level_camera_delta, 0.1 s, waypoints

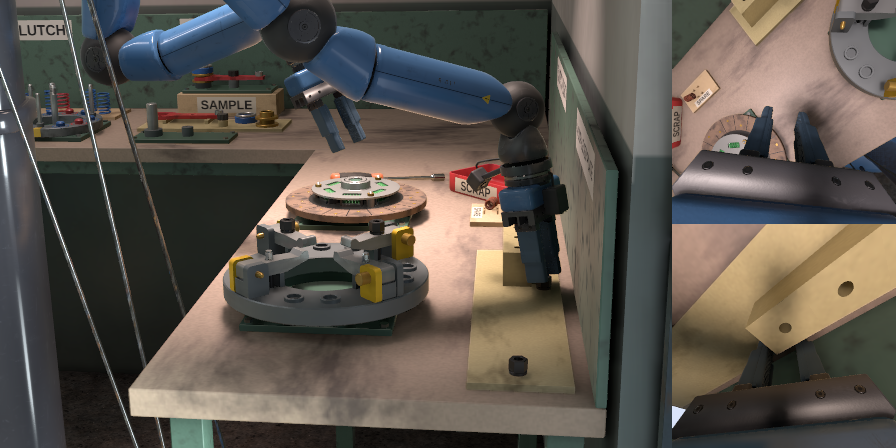R 273 476 1403, 17 98 -12, 58 0 81, 32. L 8 334 1633, 40 91 -15, -80 27 -53, 30. Base. Camera 511, -1 28 96, 100 2 0

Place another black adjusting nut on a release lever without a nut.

R500507499500500500500 L500500500500500500500 B500500500
